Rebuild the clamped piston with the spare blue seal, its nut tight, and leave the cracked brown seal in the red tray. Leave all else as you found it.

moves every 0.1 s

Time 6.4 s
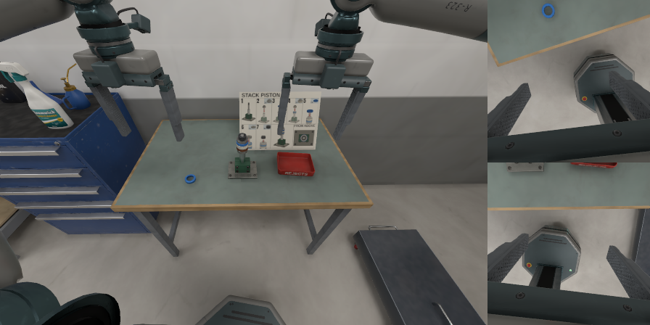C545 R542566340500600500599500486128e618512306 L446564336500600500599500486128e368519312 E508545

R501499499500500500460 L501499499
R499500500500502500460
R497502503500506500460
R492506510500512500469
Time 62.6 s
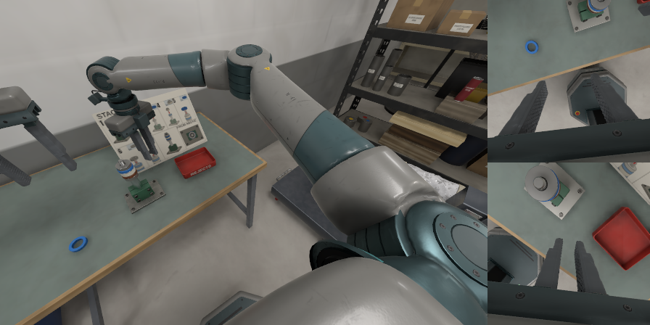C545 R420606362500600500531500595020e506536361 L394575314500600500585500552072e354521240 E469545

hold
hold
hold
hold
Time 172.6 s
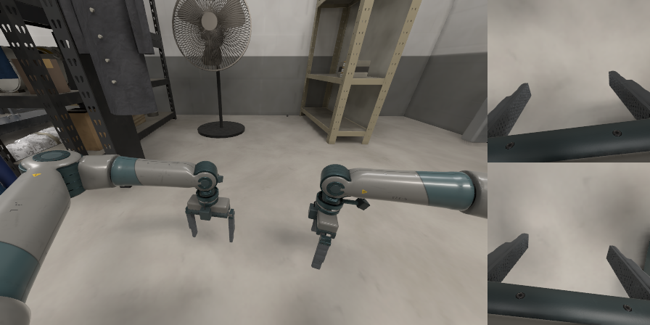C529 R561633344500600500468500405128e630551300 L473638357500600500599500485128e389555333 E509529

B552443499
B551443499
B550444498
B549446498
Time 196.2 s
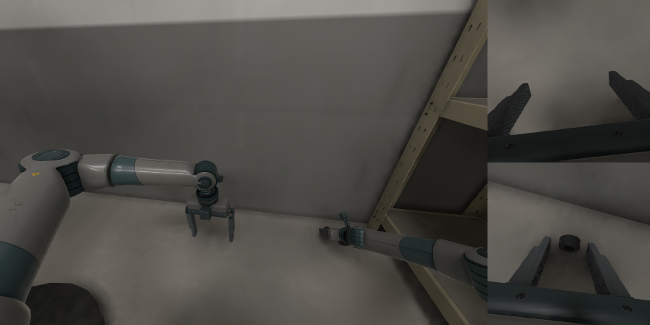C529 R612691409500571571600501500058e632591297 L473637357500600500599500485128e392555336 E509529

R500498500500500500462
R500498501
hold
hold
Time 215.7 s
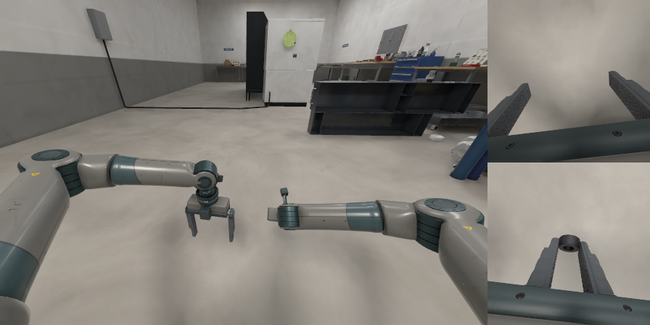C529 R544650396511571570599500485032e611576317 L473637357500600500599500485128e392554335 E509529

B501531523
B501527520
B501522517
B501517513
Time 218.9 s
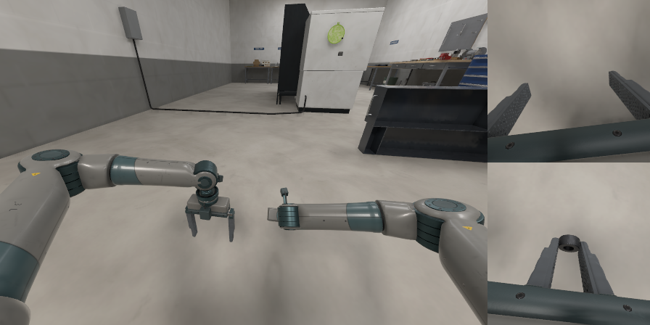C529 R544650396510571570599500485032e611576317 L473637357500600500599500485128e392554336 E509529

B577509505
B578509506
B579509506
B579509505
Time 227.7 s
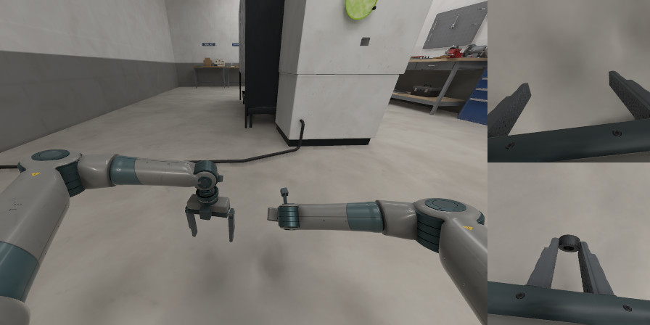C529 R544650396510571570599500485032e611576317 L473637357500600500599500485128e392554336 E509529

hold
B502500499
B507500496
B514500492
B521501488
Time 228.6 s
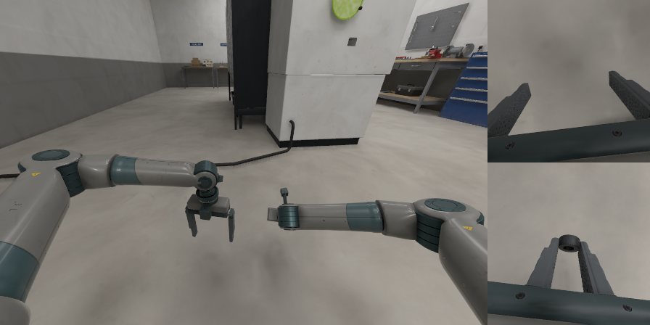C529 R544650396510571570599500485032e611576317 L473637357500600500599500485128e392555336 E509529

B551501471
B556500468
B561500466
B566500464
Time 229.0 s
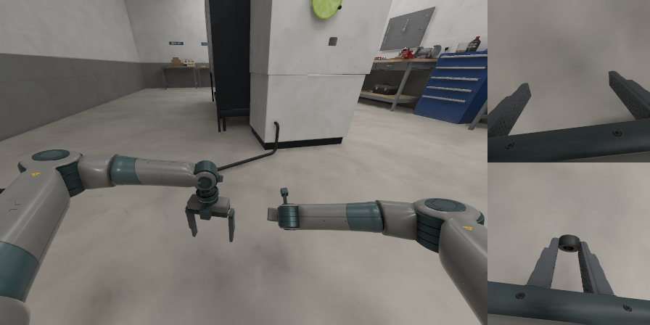C529 R544650396510571570599500485032e611576317 L473637357500600500599500485128e392555336 E509529

B569501462
B572501460
B573500458
B575500457
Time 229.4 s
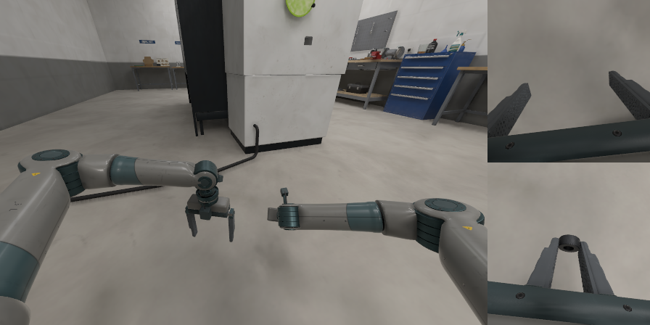C529 R544650396510571570599500485032e611576317 L473637357500600500599500485128e392554336 E509529

B576500457
B577500457
B577500457
B576500458
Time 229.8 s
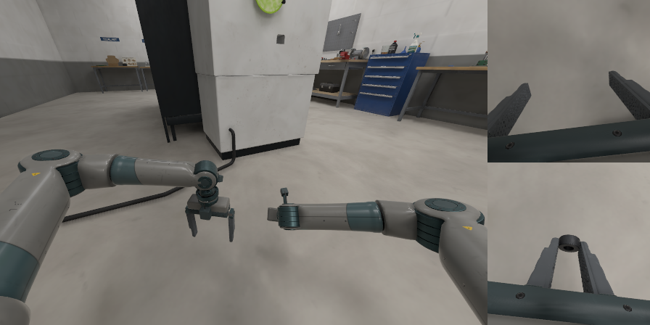C529 R544650396510571570599500485032e611576317 L473637357500600500599500485128e392554336 E509529

B575500459
B572500460
B569500461
B566500463
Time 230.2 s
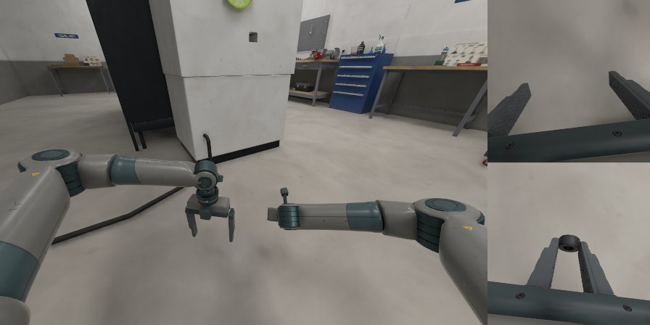C529 R544650396510571570599500485032e611576317 L473637357500600500599500485128e392554336 E509529

B563501465
B558501467
B553501470
B547500473
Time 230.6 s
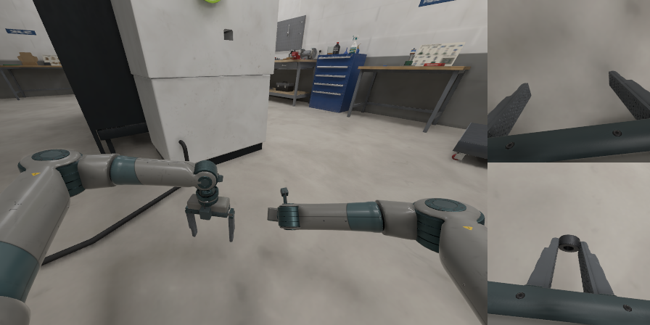C529 R544650396510571570599500485032e611576317 L473637357500600500599500485128e392554336 E509529

B542501477
B536501480
B529501484
B522500487
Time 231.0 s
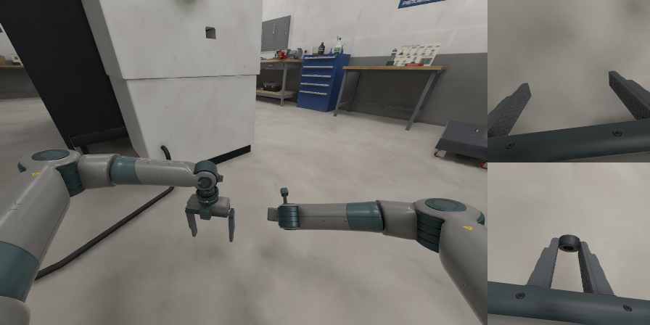C529 R544650395510571570599500485032e611576317 L473637357500600500599500485128e392554335 E509529

B516500491
B509500495
B505500498
B506500498
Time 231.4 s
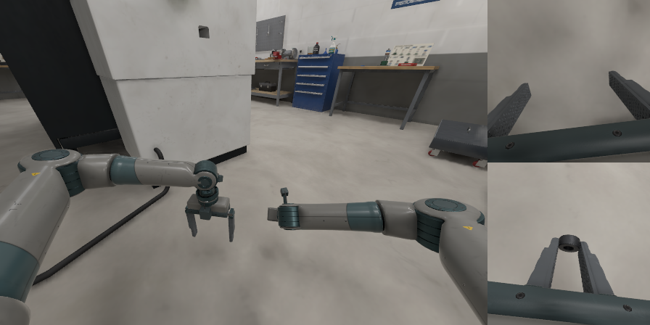C529 R544650396510571570599500485032e611576317 L473637357500600500599500485128e392554336 E509529

B513500496
B521499494
B529498492
B536497489
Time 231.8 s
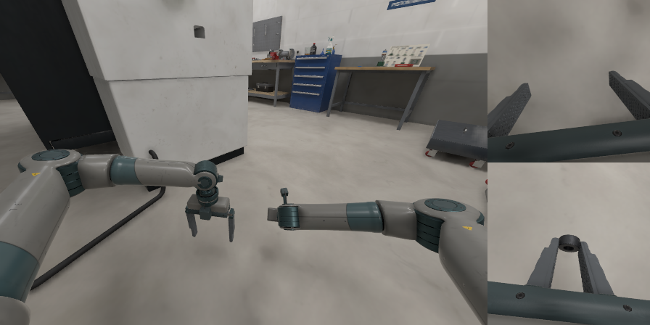C529 R544650396510571570599500485032e611576317 L473637357500600500599500485128e392555336 E509529

B543497487
B550496485
B555496484
B560495482
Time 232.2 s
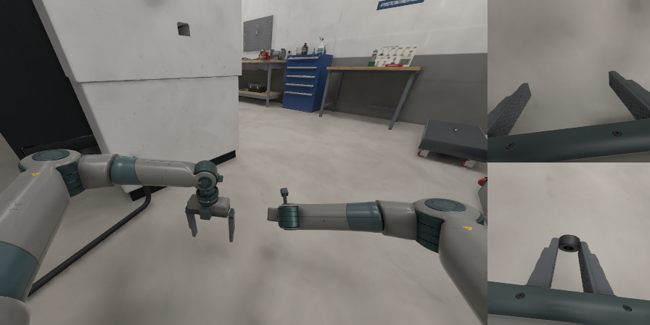C529 R544650396510571570599500485032e611576317 L473637357500600500599500485128e392555336 E509529

B565495480
B569495479
B571495478
B573494478
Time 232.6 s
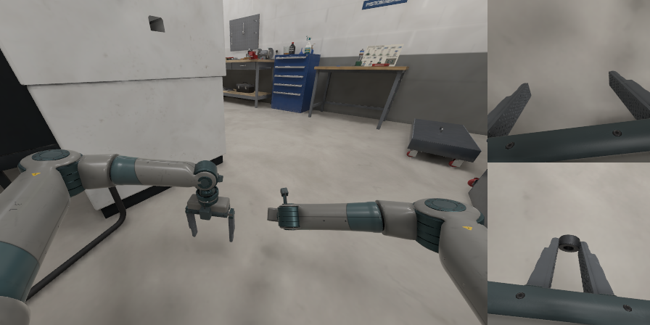C529 R544650396510571570599500485032e611576317 L473637357500600500599500485128e392554336 E509529

B575494477
B576494478
B575494478
B574494478
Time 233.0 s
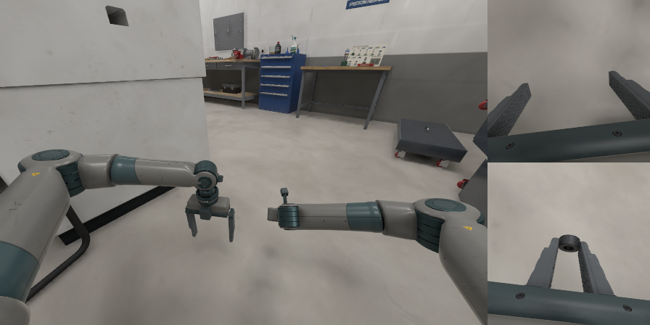C529 R544650396510571570599500485032e611576317 L473637357500600500599500485128e392554336 E509529

B572494478
B569494479
B565495480
B561495481
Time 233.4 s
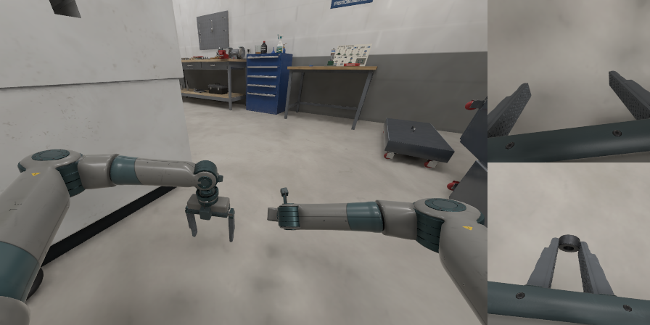C529 R544650396510571570599500485032e611576317 L473637357500600500599500485128e392554336 E509529

B556496483
B550496485
B544497487
B537497489
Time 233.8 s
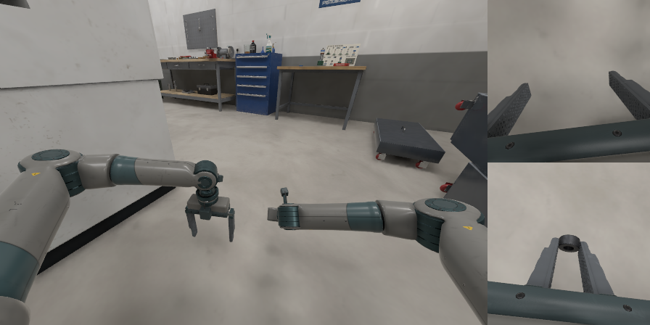C529 R544650396510571570599500485032e611576317 L473637357500600500599500485128e392554336 E509529

B530498491
B522499493
B515499495
hold
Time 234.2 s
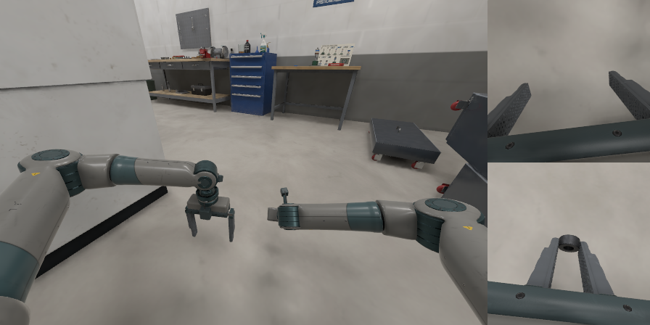C529 R544650396510571570599500485032e611576317 L473637357500600500599500485128e392554335 E509529

B503500499
B504501500
B509501500
B513500500
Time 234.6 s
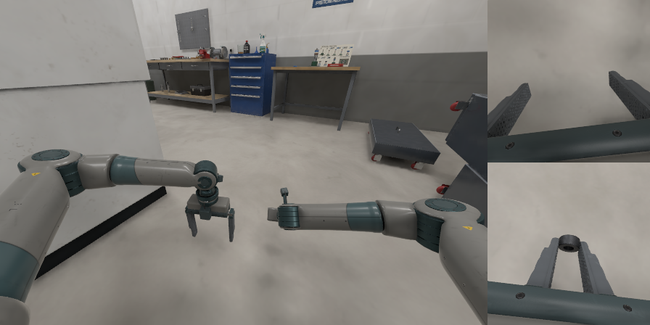C529 R544650396510570570599500485032e611576317 L473637357500600500599500485128e392554336 E509529

B517500499
B521500499
B525501499
B529501498
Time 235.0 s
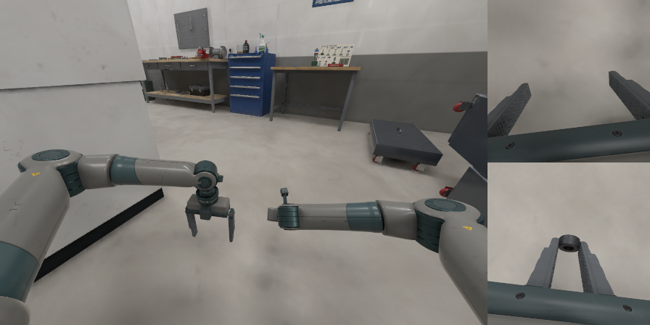C529 R544650396510571570599500485032e611576317 L473637357500600500599500485128e392555336 E509529

B533501498
B537501498
B540501498
B543501497
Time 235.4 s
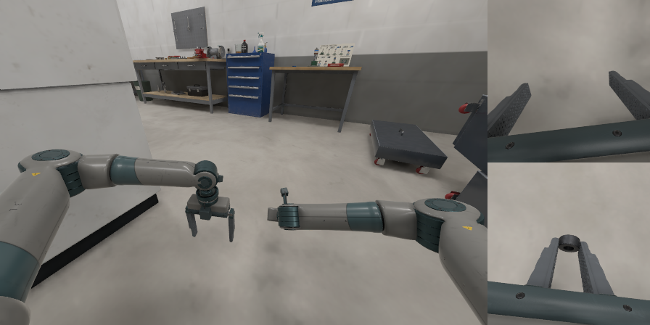C529 R544650396510571570599500485032e611576317 L473637357500600500599500485128e392554336 E509529

B546501498
B550502498
B554502497
B557502496
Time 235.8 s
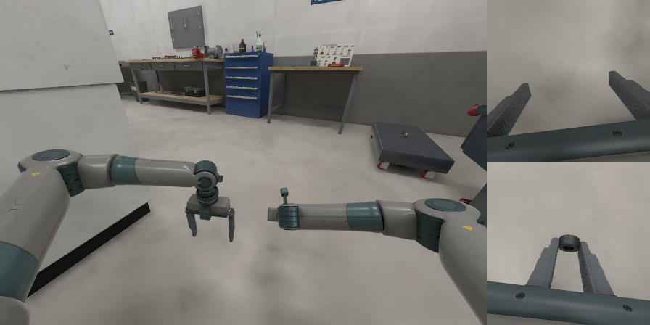C529 R544650396510571570599500485032e611576317 L473637357500600500599500485128e392554336 E509529

B559501497
B561501497
B564502497
B567502496
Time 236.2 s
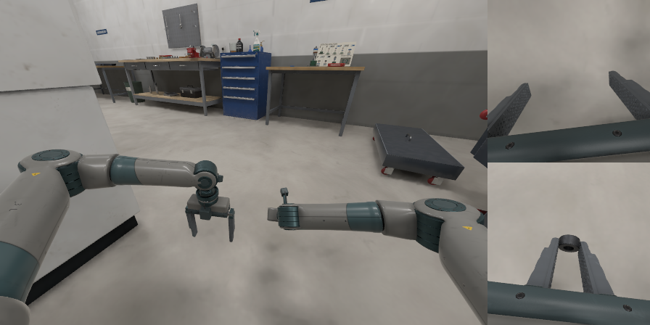C529 R544650396510571570599500485032e611576317 L473637357500600500599500485128e392554336 E509529

B569502496
B571502496
B573502496
B575502496
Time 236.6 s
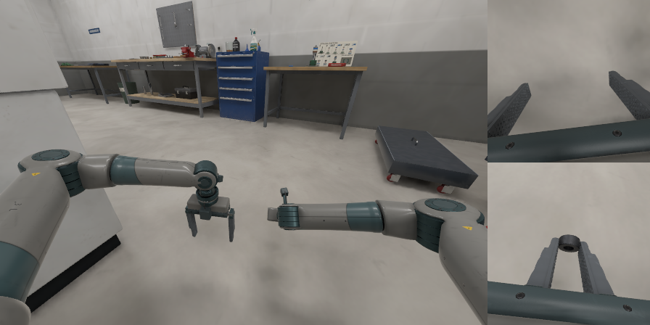C529 R544650396510571570599500485032e611576317 L473637357500600500599500485128e392554336 E509529

B576502496
B577502496
B578502496
B579502496
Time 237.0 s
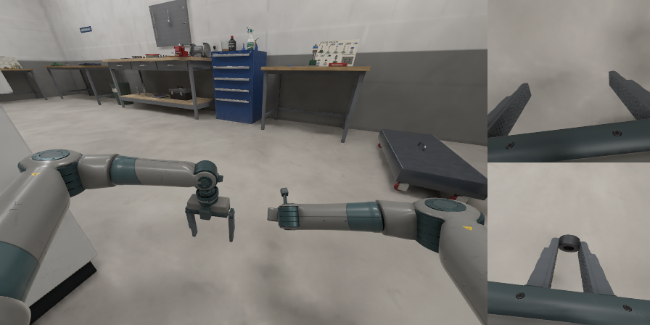C529 R544650396510571570599500485032e611576317 L473637357500600500599500485128e392554336 E509529

B579502496
B579502496
B580502495
B580502495
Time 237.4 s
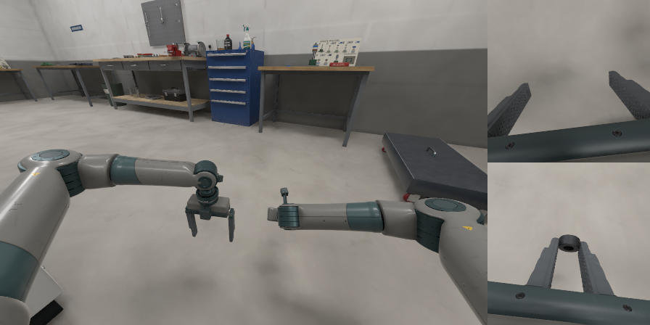C529 R544650396510571570599500485032e611576317 L473637357500600500599500485128e392554336 E509529

B580502496
B579503496
B578503496
B577502496
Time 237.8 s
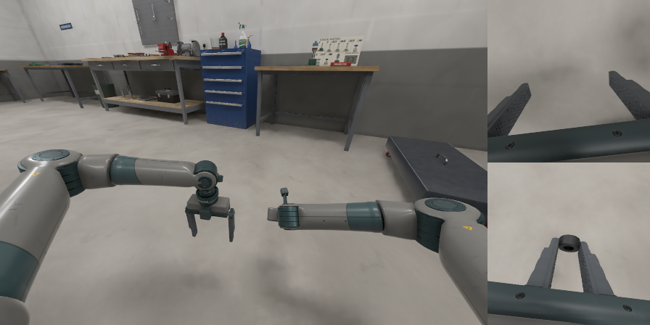C529 R544650396510571570599500485032e611576317 L473637357500600500599500485128e392554336 E509529

B577502496
B576502496
B574502496
B572502496
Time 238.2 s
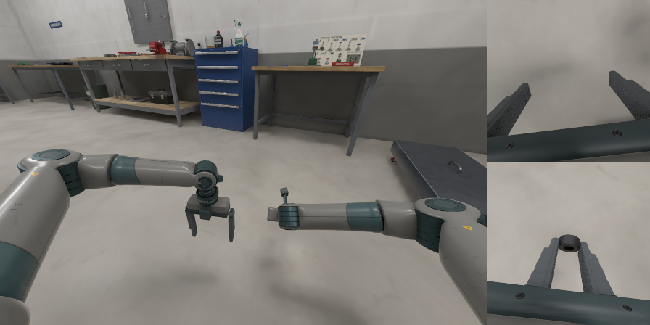C529 R544650396510571570599500485032e611576317 L473637357500600500599500485128e392554336 E509529

B570502496
B568502496
B565501496
B563501497
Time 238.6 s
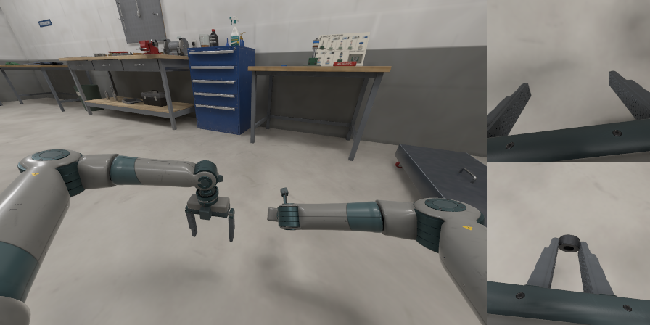C529 R544650396510571570599500485032e611576317 L473637357500600500599500485128e392554336 E509529

B561502497
B558502497
B555502497
B552501497
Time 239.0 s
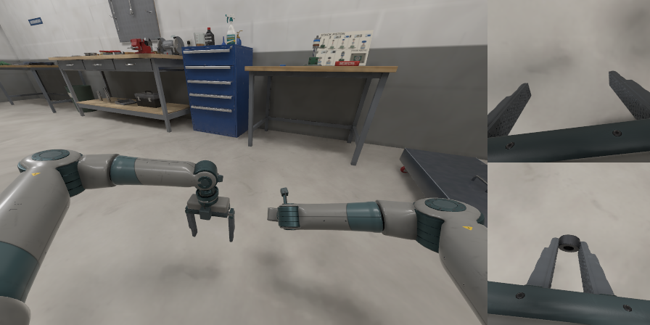C529 R544650396510571570599500485032e611576317 L473637357500600500599500485128e392554336 E509529

B549501497
B545501498
B541502498
B538501498
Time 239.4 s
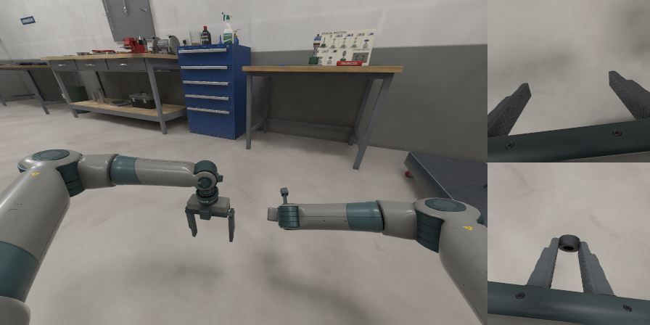C529 R544650396510571570599500485032e611576317 L473637357500600500599500485128e392554336 E509529

B535501498
B531501498
B527501498
B523501499
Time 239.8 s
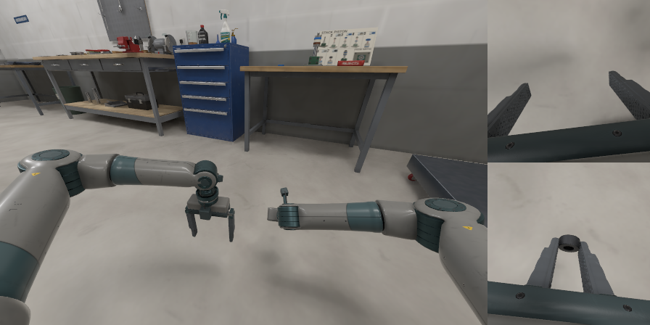C529 R544650396510571570599500485032e611576317 L473637357500600500599500485128e392554336 E509529

B519500499
B515500499
B511500499
B507501500
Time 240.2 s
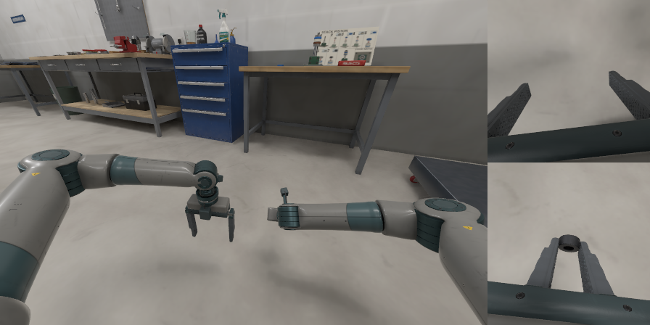C529 R544650396510571570599500485032e611576317 L473637357500600500599500485128e392554336 E509529

hold
B504501499
B509502497
B516505494
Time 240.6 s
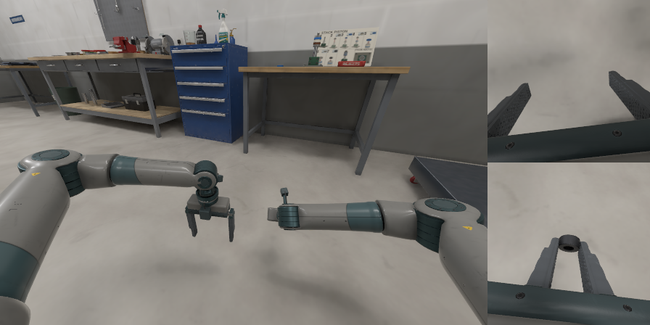C529 R544649396510570570599500485032e611576317 L473637357500600500599500485128e392554336 E509529

B523507491
B530509489
B536511487
B542513485
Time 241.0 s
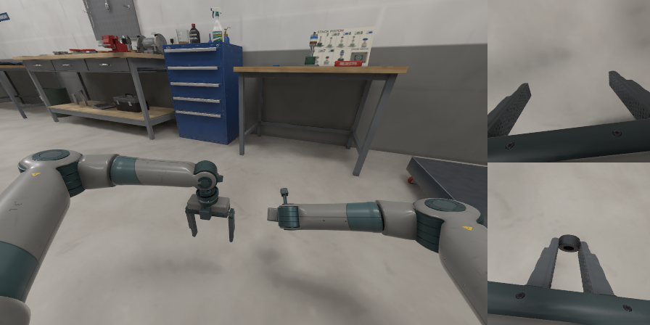C529 R544650396510571570599500485032e611576317 L473637357500600500599500485128e392555336 E509529

B547514482
B553516481
B557517479
B562518477
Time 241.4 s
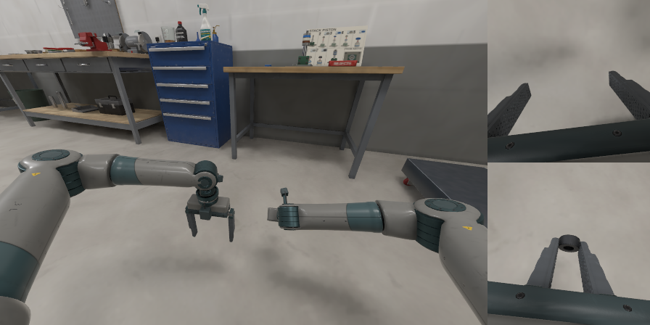C529 R544650396510571570599500485032e611576317 L473637357500600500599500485128e392554336 E509529

B565519476
B569520475
B571521474
B573521473
